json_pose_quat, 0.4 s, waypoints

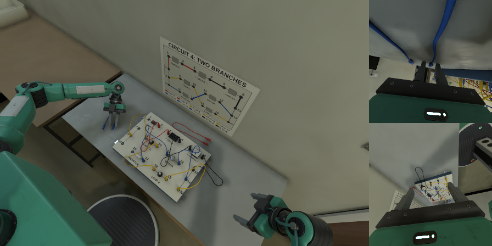R 475 -428 255, 8 45 -89, -99 17 0, 90. L 467 329 15, -69 -42 -59, 52 -85 0, 25. Base. Camera 262 -276 898, 45 28 -84, 61 -79 6
{"right": {"position": [0.475, -0.428, 0.255], "rotation": [0.181, -0.626, 0.743, 0.152], "gripper": 0.090}, "left": {"position": [0.467, 0.329, 0.015], "rotation": [0.123, 0.858, 0.243, -0.435], "gripper": 0.025}, "base": [0.000, 0.000, 0.000]}

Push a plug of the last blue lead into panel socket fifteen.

{"right": {"position": [0.475, -0.427, 0.255]}, "left": {"position": [0.467, 0.329, 0.012], "rotation": [0.122, 0.858, 0.244, -0.435], "gripper": 0.004}}
